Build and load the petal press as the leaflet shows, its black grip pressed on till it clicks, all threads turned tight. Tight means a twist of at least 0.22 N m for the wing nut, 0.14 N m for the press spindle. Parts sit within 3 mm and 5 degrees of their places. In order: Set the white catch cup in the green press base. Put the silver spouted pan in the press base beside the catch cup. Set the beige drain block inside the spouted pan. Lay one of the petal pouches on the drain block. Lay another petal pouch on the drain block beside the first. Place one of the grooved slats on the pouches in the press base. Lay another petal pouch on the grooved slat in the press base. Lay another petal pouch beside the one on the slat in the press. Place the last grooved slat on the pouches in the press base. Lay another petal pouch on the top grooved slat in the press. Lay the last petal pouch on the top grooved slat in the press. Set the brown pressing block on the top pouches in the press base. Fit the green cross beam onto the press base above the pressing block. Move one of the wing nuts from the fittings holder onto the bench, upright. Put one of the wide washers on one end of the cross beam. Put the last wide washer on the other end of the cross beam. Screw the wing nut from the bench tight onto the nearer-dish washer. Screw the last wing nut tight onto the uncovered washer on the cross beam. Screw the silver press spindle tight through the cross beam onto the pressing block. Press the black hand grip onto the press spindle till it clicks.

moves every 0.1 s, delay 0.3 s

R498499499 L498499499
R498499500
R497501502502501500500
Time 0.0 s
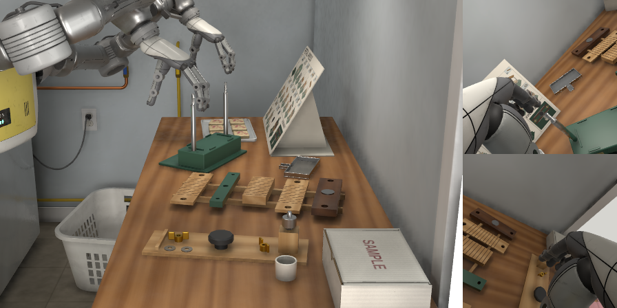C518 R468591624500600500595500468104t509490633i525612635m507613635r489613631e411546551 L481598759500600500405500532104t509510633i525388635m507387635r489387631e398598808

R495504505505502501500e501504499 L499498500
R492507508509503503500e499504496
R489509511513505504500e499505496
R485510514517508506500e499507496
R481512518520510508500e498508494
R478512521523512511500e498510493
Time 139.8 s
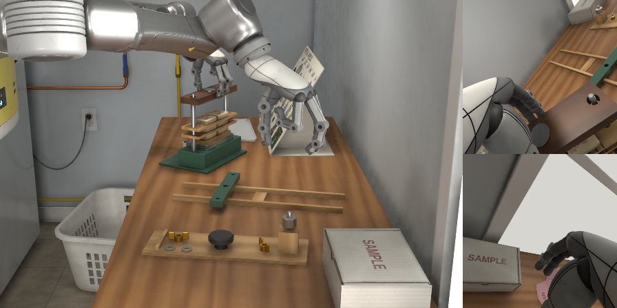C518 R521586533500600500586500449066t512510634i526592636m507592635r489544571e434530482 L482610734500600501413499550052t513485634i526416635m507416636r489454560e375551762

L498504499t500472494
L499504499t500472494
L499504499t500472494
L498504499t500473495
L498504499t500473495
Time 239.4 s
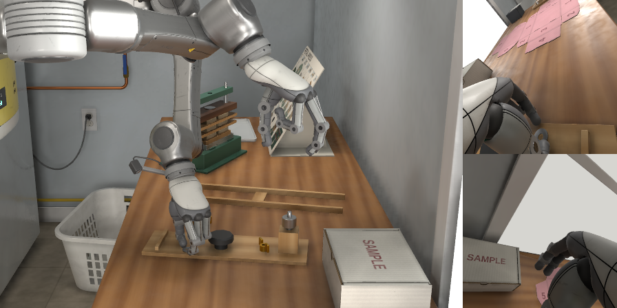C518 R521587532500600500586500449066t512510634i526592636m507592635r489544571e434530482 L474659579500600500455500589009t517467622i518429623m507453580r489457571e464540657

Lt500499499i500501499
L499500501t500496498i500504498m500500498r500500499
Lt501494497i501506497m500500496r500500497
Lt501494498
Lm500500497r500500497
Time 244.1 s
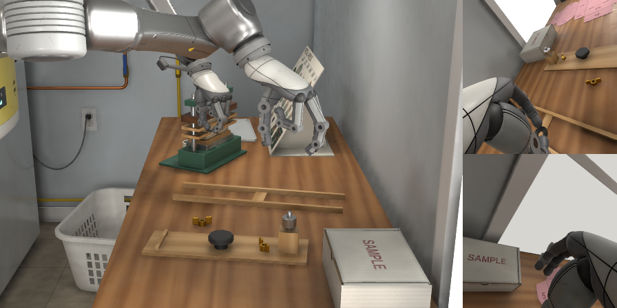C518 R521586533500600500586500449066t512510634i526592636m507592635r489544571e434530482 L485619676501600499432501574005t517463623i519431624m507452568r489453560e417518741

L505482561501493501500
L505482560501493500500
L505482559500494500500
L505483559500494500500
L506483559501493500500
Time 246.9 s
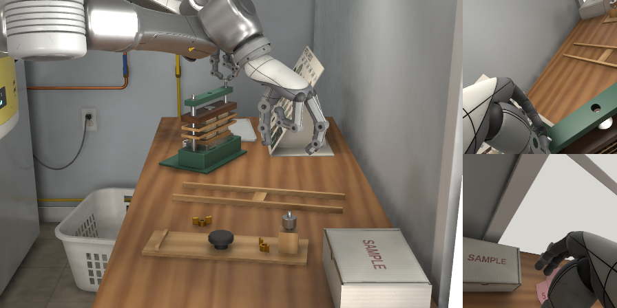C518 R521586533500600500586500449066t512510634i526592636m507592635r489544571e434530482 L493605752500600500414500551005t517463623i519431624m507452568r489453560e391529756

L499505499
L499505499
L499504498t500496499i500503500
L499505498t500496500i500503500
L499498499t500496500
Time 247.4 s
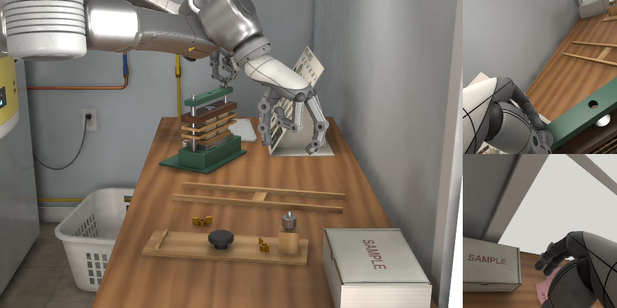C518 R521586533500600500586500449066t512510634i526592636m507592635r489544571e434530482 L492607753500600500414500551000t519455620i520441620m507452568r489453560e391529756

Lt499496500
Lt500495499i501504499
Lt500495499i501505499
Lt500495499
Lt500495499
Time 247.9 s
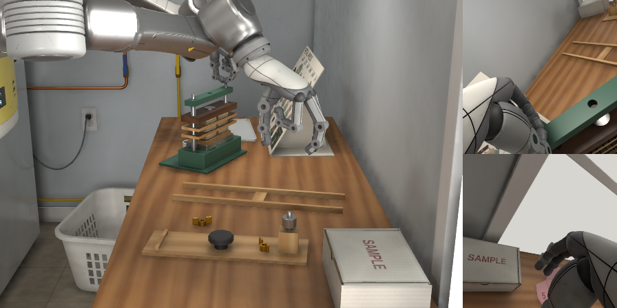C518 R522586533500600500586500449066t512510634i526592636m507592635r489544571e434530482 L492608753500600500414500551000t519454620i520442621m507452568r489453560e391530756

Lt500494498i500505498
Lt499502502i499498503m500501513r500503511
Lt500500502i500501503
L499501498
Li500503501
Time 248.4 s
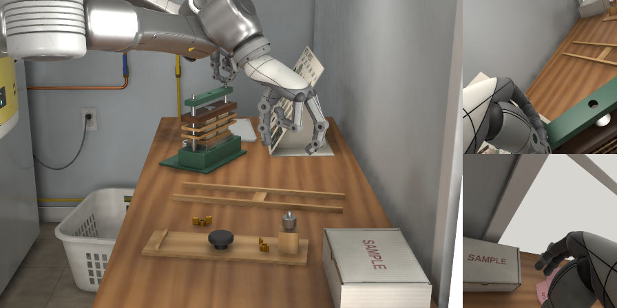C518 R521586533500600500586500449066t512510634i526592636m507592635r489544571e434530482 L492607753500600500414500551000t519454621i520442621m507452568r489454561e391530756

L499503499500500500500t501495498i500502499m499500500
L498503500t501491497i501505498m500500497r500500497
L497503500t501488495i501508496
L498503500t501488495m500500496r500500497
L499504500t501489495m500500497r500500497
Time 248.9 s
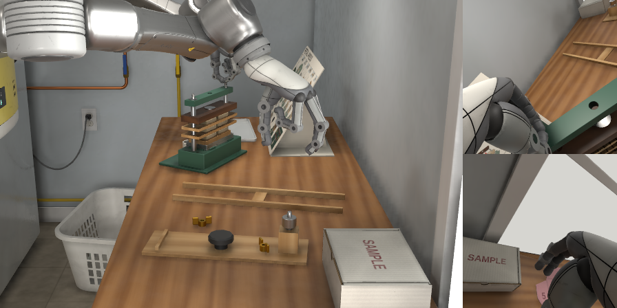C518 R521586533500600500586500449066t512510634i526592636m507592635r489544571e434530482 L493607752500600500414500551000t519456623i520444622m507453580r489456571e391530756

Lt501489495m500500497r500500497
Lt501489495m500500497r500499497
Lt501489495m500500497r500499497
Lt501489496m500500497r500499497
Lt501489496m500500497r500499497
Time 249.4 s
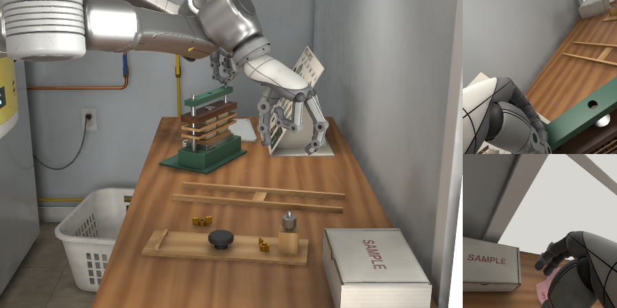C518 R521586533500600500586500449066t512510634i526592636m507592635r489544571e434530482 L492607752500600500414500551000t519455622i520444622m507452575r489456566e391530756

L499505500t501489496m500500497r500499497
L499507500t501489495m500500497r500499498
L499509500t501489496i501507498m500499498r500499499
L500500500500500500500t501489496m500499498
L499499500t501488496
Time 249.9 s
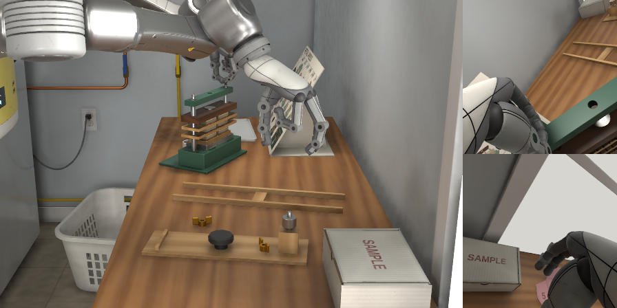C518 R521586533500600500586500449066t512510634i526592636m507592635r489544571e434530482 L492607752501600500414500551000t519455623i520444621m507452570r489454561e392530756

Lt501488495
Lt501488495
Lt501488495
Lt501488495
Lt501488495
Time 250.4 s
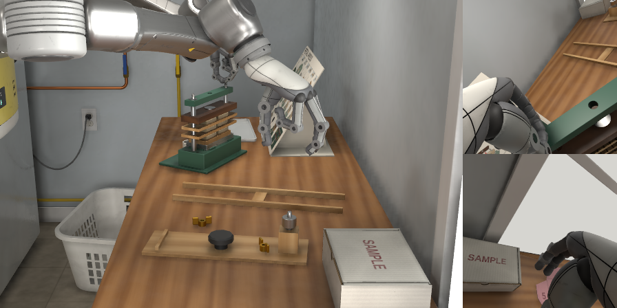C518 R521586533500600500586500449066t512510634i526592636m507592635r489544571e434530482 L492607752501600500414501551000t519455623i520445622m507451567r489453560e391530756

Lt501488495
L499499500t501488495
L499496500t501488495
L499492499t501488495
L499491499t501488495
Lt501489495
Lt501489495
Lt501489495i502508495
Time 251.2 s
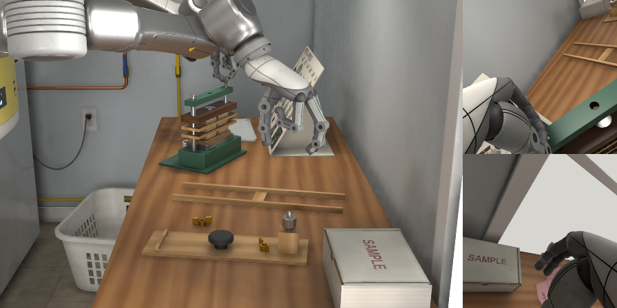C518 R522586533500600500586500449066t512510634i526592636m507592635r489544571e434530482 L493606752501600500414500551000t519455623i520444623m507451567r489453560e391529756

L499499499500500501500t501489495
L501501502489500507500t501489495
L504502506472499517500t501489495
L506502507468500519500t501496498i500502499m500499498r500499498
L505501503480500511500t500498499i499500500m500500501r500500501
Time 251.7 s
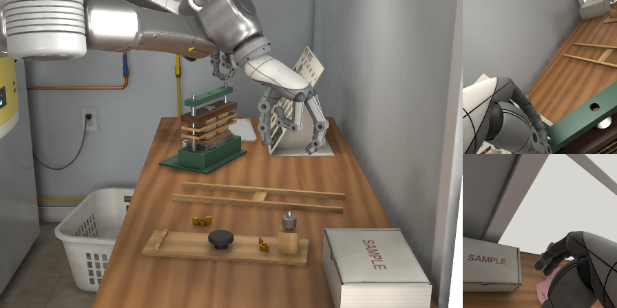C518 R521586533500600500586500449066t512510634i526592636m507592635r489544571e434530482 L492605753497600495414500551000t519454623i521444623m507451567r489453560e393530756

Lm500501504r500501503
Lm500501505r500502504
Lm500501504r500501503
Lr500501502
Lm500500502
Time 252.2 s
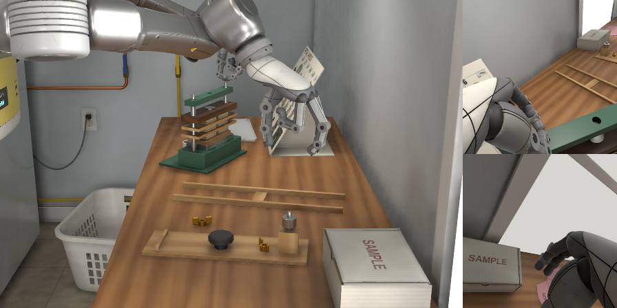C518 R522586533500600500586500449066t512510634i526592636m507592635r489544571e434530482 L494606753480592466414500550000t519455623i519442623m507452570r489454562e406538753

L501501499r500500501
L499500499
Lr500500501
L498498499
hold
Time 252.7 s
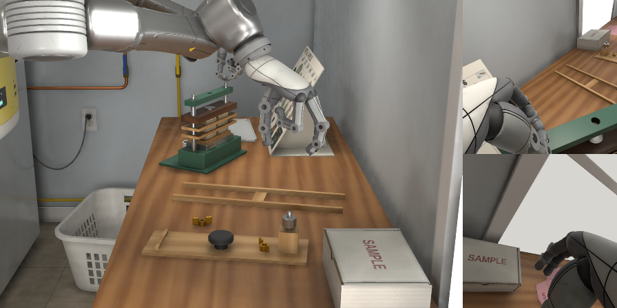C518 R522586533500600500586500449066t512510634i526592636m507592635r489544571e434530482 L494606753480592466414500550000t519455623i519442623m507452573r489455565e407539753

L499498499501500499500
L498494497509500495500t500503499i500497500m500500502r500501501
L497489495519500489500t498513500i499488501r500501504
L495485494524500486500t497520500i498482500m499499504r500501505
L495485495523500486500i498485500m499499504r500500504
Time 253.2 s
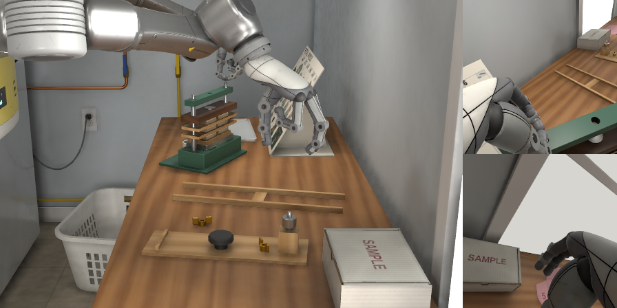C518 R522586533500600500586500449066t512510634i526592636m507592635r489544571e434530482 L494606753481593468414500550000t519455623i519442623m507452573r489455565e406538753

L498490496515500491500m500501505
L500496498m500501503
Li499500500
Li500501500
Lt500499500
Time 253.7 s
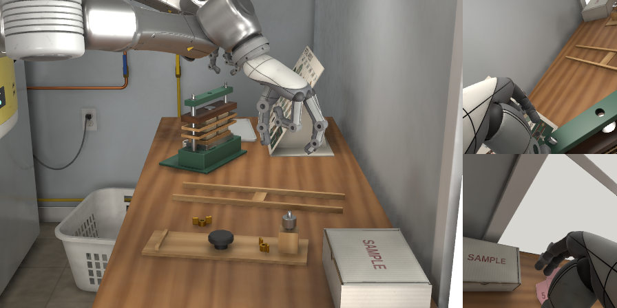C518 R521586533500600500586500449066t512510634i526592636m507592635r489544571e434530482 L493601753500600500413500550021t515475622i517423624m507453580r489456571e391528756

hold
L497497498i500501500
L497497498
hold
L498498499
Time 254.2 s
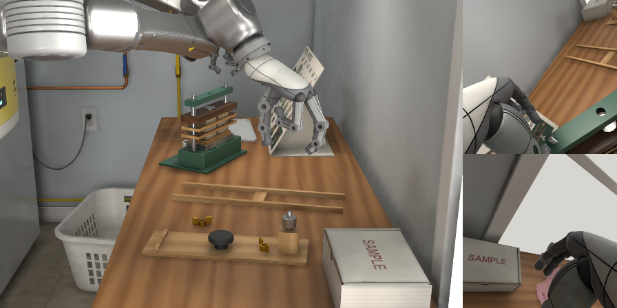C518 R521586533500600500586500449066t512510634i526592636m507592635r489544571e434530482 L493601753500600500413500550020t515475622i517423624m507453580r489456571e391528756

hold
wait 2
B499506500
B497518501
B494533502
B492546503
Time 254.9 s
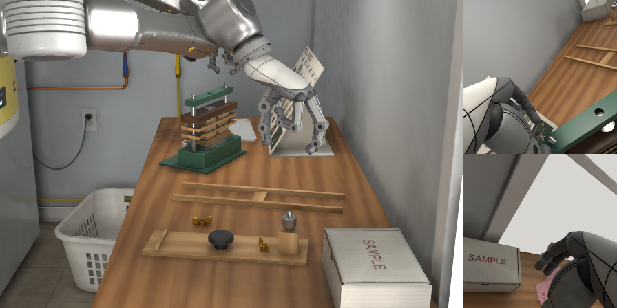C518 R521586533500600500586500449066t512510634i526592636m507592635r489544571e434530483 L493601753500600500413500550020t516475622i517424624m507453580r489456571e390528757

B490554503
B490557503
B491554503
L500497496 B492546503
B494533502
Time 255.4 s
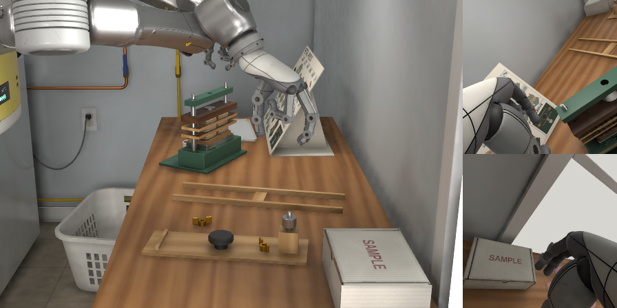C518 R518586555500600500586500450066t512510634i526592636m507592635r489544571e431530506 L488601775500600500413500549020t516475622i517424624m507453580r489456571e385528780

B497518501
hold
hold
hold
hold
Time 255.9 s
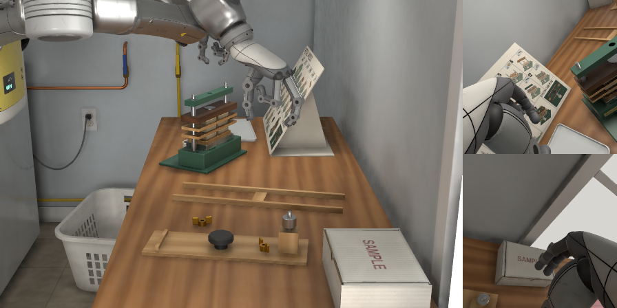C518 R516586574500600499587500450066t512510634i526592636m507592635r489544571e429530521 L484601794500600499413500549020t516475622i517424624m507453580r489456571e381528795

hold
hold
hold
hold
hold
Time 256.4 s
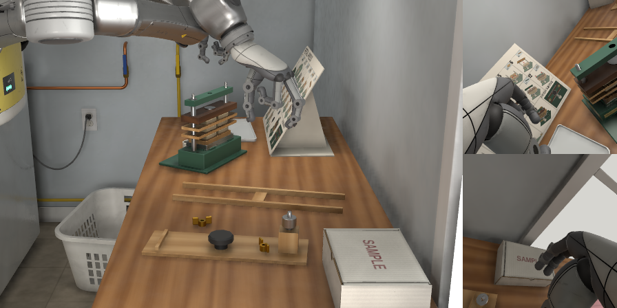C518 R516586573500600500587500450066t512510634i526592636m507592635r489544571e430530521 L484601793500600500413500549020t516475622i517424624m507453580r489456571e381528794

hold
L498513499500507500500
L497529498500515500500
L496548496500523500500
L496559496500529500500
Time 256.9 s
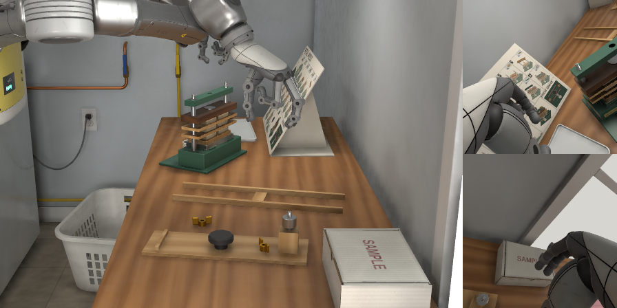C518 R516586573500600500587500450066t512510634i526592636m507592635r489544571e429530521 L484601793500600500413500549020t516475622i517424624m507453580r489456571e381528794

L495565496500532499500
L494565495501532499500
L494561495501530499500
L495555495501527500500
L497542497501518500500
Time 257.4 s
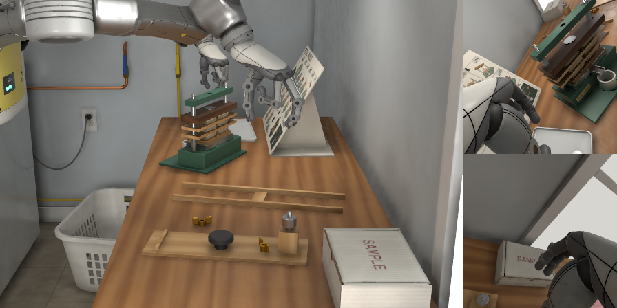C518 R516586573500600500587500450066t512510634i526592636m507592635r489544571e429530521 L482628792500600499444501583020t516475622i517424624m507453580r489456571e397546793

L498529498501509500500
L498514499e510513494
Le506503496
hold
hold
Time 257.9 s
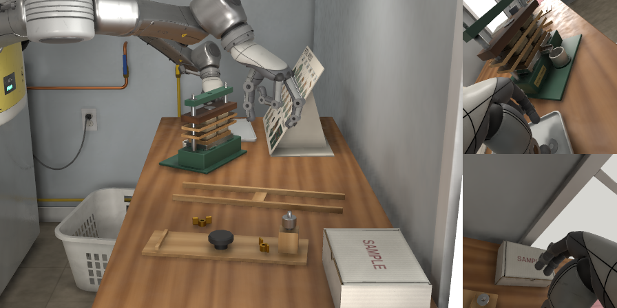C518 R516586573500600500587500450066t512510634i526592636m507592635r489544571e429530521 L481652790500600500475500597020t516475622i517424624m507453580r489456571e408562788

hold
hold
L500499499
L501499500
hold
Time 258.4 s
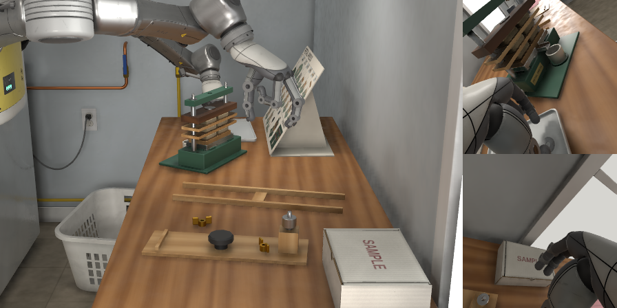C518 R516586573500600500587500450066t512510634i526592636m507592635r489544571e429530521 L481652790500600500474500597020t516475622i517424624m507453580r489456571e408561787

hold
hold
L501504499
L504510500500501500500
L503515499
L501515499500500500500
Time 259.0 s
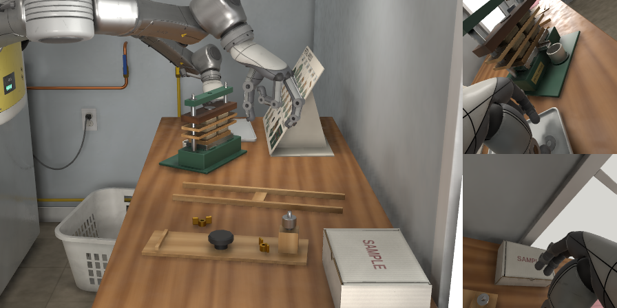C518 R516586573500600500587500450066t512510634i526592636m507592635r489544571e429530521 L481652791500600500474500597020t516475622i517424624m507453580r489456571e409562787

L499513499
L498509499
L498504499
hold
hold
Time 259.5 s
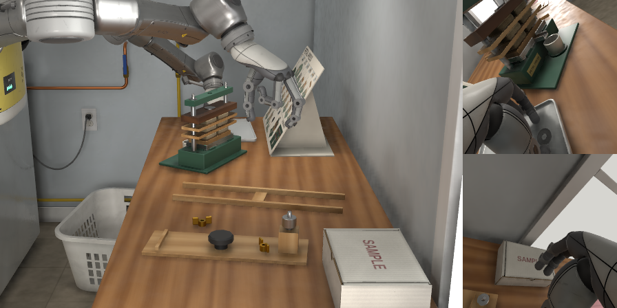C518 R516586573500600500587500450066t512510634i526592636m507592635r489544571e429530521 L483660791500600500475500597020t516475622i517424624m507453580r489456571e412570784

L499501499
Lt500498500i500501501
Lt501495500i501504501
hold
Lt501495500i500505500
L498500500t501495500i500505500
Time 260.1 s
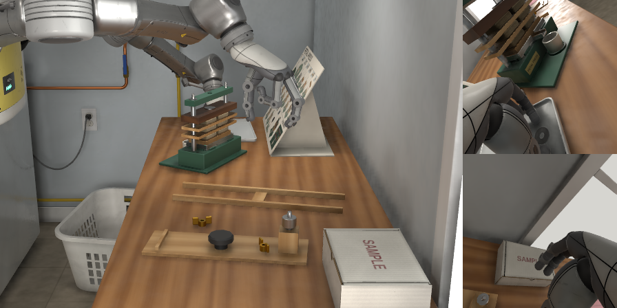C518 R516586573500600500587500450066t512510634i526592636m507592635r489544571e429530521 L483660791500600500475500597018t516474622i517425623m507453580r489456571e412570784

Lt501495500i500505500
Lt501495500i501504500
Lt501495500i501504500
Lt501495500i500504501
Lt500498499i500501499
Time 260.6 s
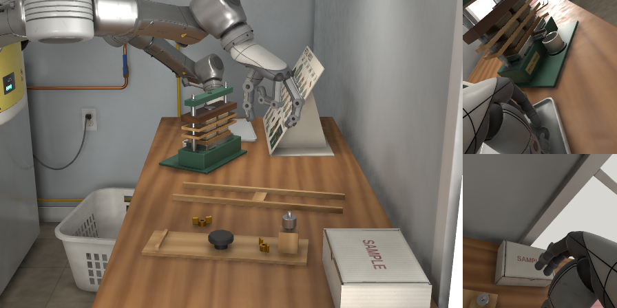C518 R516586573500600500587500450066t512510634i526592636m507592635r489544571e429530521 L483660791500600500475500597007t517466622i518431623m507453580r489456571e412570784

Lt500495498i500504498m500500498r500500498
L498501499t501494497i501505497m500500496r500500497
Li501506498r500500497
Lm500500497r500500497
Lm500500497r500500497
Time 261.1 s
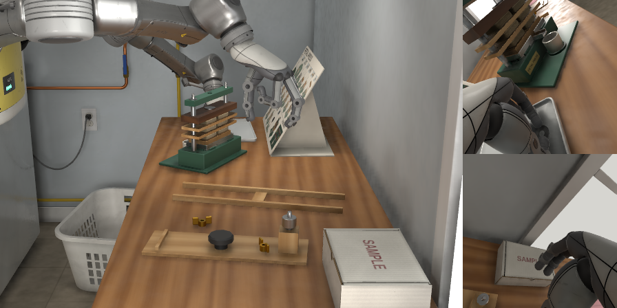C518 R516586573500600500587500450066t512510634i526592636m507592635r489544571e429530521 L483660791500600500475500597005t517464622i518432623m507453579r489456570e412570784

Lm500500497r500499497
Lm500500497r500499497
Lm500500497r500499497
hold
Lm500500497r500499497
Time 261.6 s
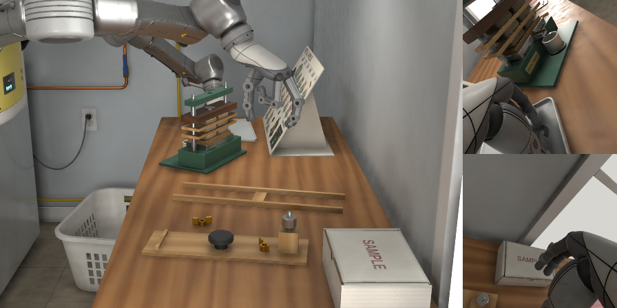C518 R516586573500600500587500450066t512510634i526592636m507592635r489544571e429530521 L483660791500600500475500597005t517464622i518432623m507453573r489455565e412570784

hold
Lt501491497i501508497m500499498r500499499
L498499499t501484494i502515494m500499500r500500501
L498498499t502477490i504522489
Lt502477490
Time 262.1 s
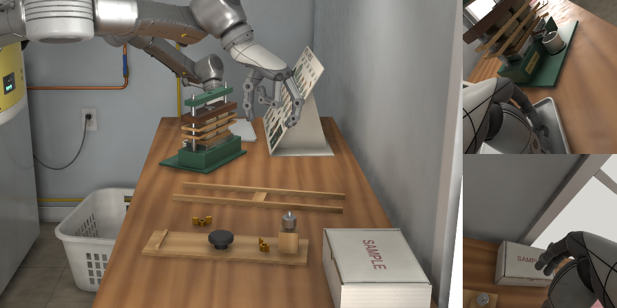C518 R516586573500600500587500450066t512510634i526592636m507592635r489544571e429530521 L483660791500600500475500597005t517464622i518432623m507453569r489454561e412570784

L499498499t502476490m500500499r500500499
L499497499t503477490i503522488
Lt502477490r500499499
L498497499t503477489
Lt502479491i504521489
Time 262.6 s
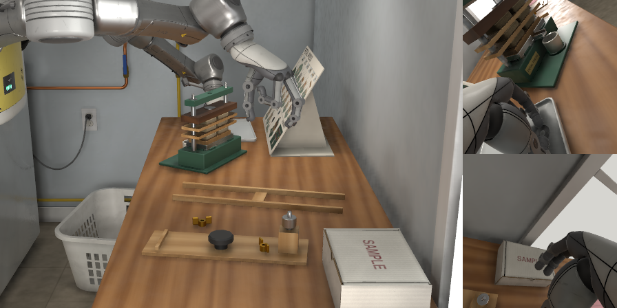C518 R516586573500600500587500450066t512510634i526592636m507592635r489544571e429530521 L483660791500600500475500597005t517463623i520432624m507452569r489454561e412570784

L499497499t501484494i503516493m500499499r500500499
Lt501489496i502511495
Lt501489496
Lt501489496
Lt501489496
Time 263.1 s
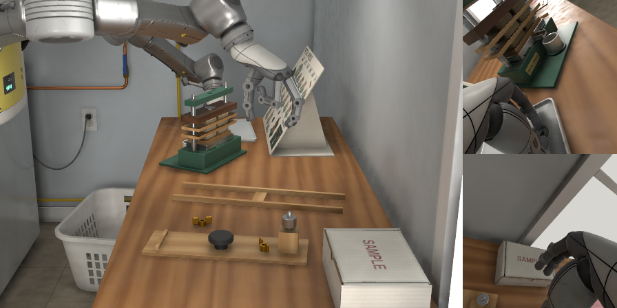C518 R516586573500600500587500450066t512510634i526592636m507592635r489544571e429530521 L483659791500600500475500597005t517463623i518432624m507451568r489453560e412569784

hold
Lt501489496r500500501
L498498498t501489496
Lt501489496
L498498499t501489496
Lt501489496
Lt501489496
L499497499t501491496i502510495
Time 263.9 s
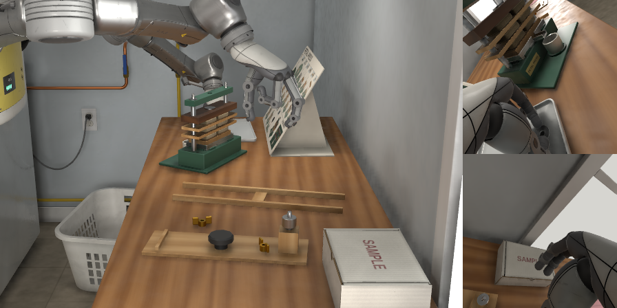C518 R516586573500600500587500450066t512510634i526592636m507592635r489544571e429530521 L483659791500600500475500597006t517463623i518432624m507451567r489453560e412569784

L499493498t500492497i501509496
L499484498t500493497i501508496
L498473498t500494497i501507497
L499460497t500494498
L499449494500499500500t500493498m500501501
L500442490500497500500t500494498i501506498
L501440485499495500500t500493497i501507497
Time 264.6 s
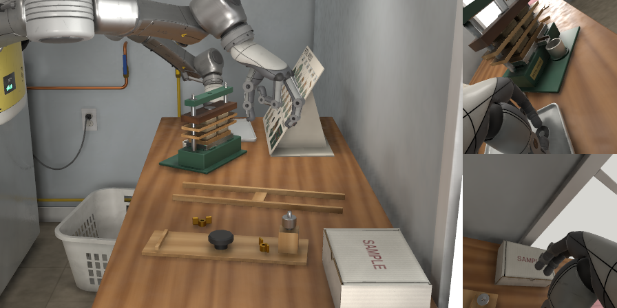C518 R516586573500600500587500450066t512510634i526592636m507592635r489544571e429530521 L483652791500600500475500597006t517464623i518433624m507451567r489453560e409561787

L502442478499494501500t500492497
L504445471499492501500t500491497i501509496
L506449464499489500500t501490497i502510496
L509453460500485500500t501489496i502510495e488472500
L511459456500483500500t501489496e494473497
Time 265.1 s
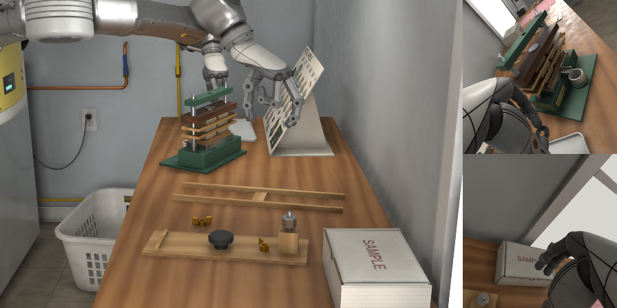C518 R516586573500600500587500450066t512510634i526592636m507592635r489544571e429530521 L484624784500600500468500595006t517464623i518432624m507452568r489453560e400541791

L514463453499480500500t501489496
L514472454499480500500t501489496
L513484461499482500500t501489496
L509497472499487500500t501489496
L504510486t501489496
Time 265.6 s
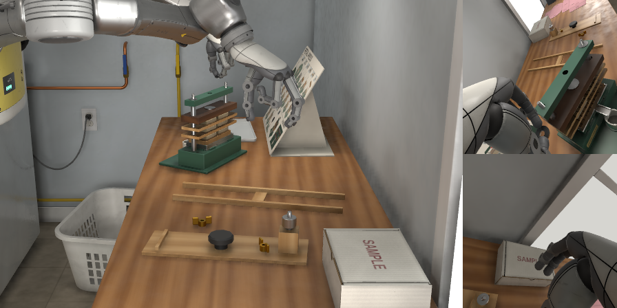C518 R516586573500600500587500450066t512510634i526592636m507592635r489544571e429530521 L490603762500600500442500581006t517464623i518433624m507452568r489453560e396528790

L500513495500498499500t500491497i501509496m500499499
L498508499t500491497
Lt500494498i501506498
Lt500495498i501505498m500501501
Lt500495498m500501502r500501501
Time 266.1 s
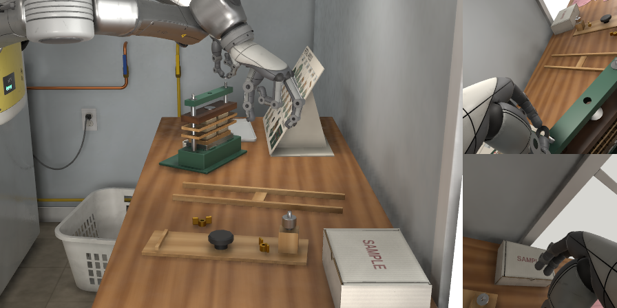C518 R516586573500600500587500450066t512510634i526592636m507592635r489544571e429530521 L493604753499600500430500571006t517464623i518433624m507452568r489453560e398527789

L499500499t500495498m500501502r500501502
L499503499t500495498m500500502
L499503499
hold
hold
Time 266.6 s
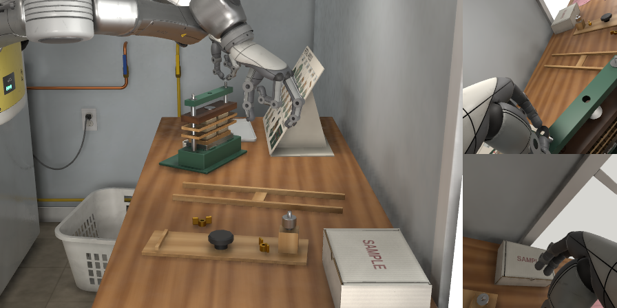C518 R516586573500600500587500450066t512510634i526592636m507592635r489544571e429530521 L493605753500600500430500571006t517464623i518433624m507452569r489454562e397528789

hold
L499499500
hold
L499500500
hold
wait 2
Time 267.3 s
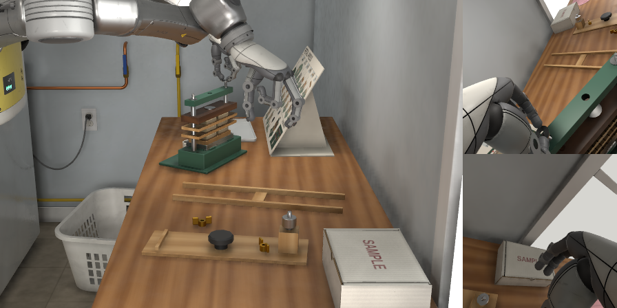C518 R516586573500600500587500450066t512510634i526592636m507592635r489544571e429530521 L493606753500600500430500571006t517464623i518433624m507452570r489454562e398528789

hold
L499500499
hold
L499501499t500495499
Lt500495499
L499501499t500495499
Lt500495498
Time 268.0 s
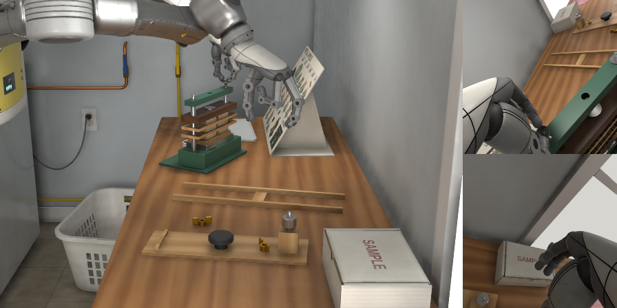C518 R516586573500600500587500450066t512510634i526592636m507592635r489544571e429530521 L493606753500600500430500571006t517464623i518433624m507452570r489454562e398528789

L499501499
L498502499
L498504499
L499504500
L499505499
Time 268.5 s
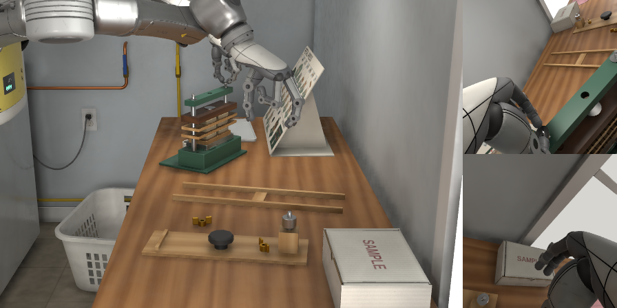C518 R516586573500600500587500450066t512510634i526592636m507592635r489544571e429530521 L493607753500600500430500571006t517464623i518433624m507452570r489454562e398529789

L499503499
L498501499t500495498
Lt500495498
Lt500495498
Lt500495499
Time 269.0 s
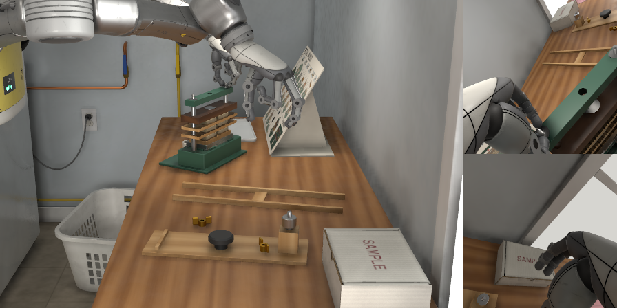C518 R516586573500600500587500450066t512510634i526592636m507592635r489544571e429530521 L493610753500600500430500571006t517464623i518433624m507452570r489454562e399530789

Lt500497499i501502499
L499498499t500500499i500500501
Lt500501500i500499500
hold
Lt499504500i499497499m500500502r500501502
L499498499t499507500i499494500m500501505r500502505
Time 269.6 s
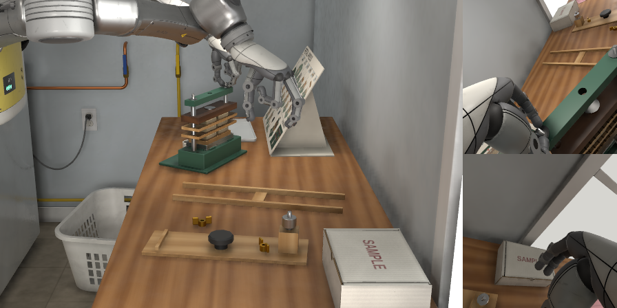C518 R516586573500600500587500450066t512510634i526592636m507592635r489544571e429530521 L493610753500600500430500571006t517464622i519432624m507452570r489454562e398530789

Lt499509500i499492500m500500506r500501506
Li499495500m500500506r500501506
Lm500500505
Lm500501503
L499495499r500500501
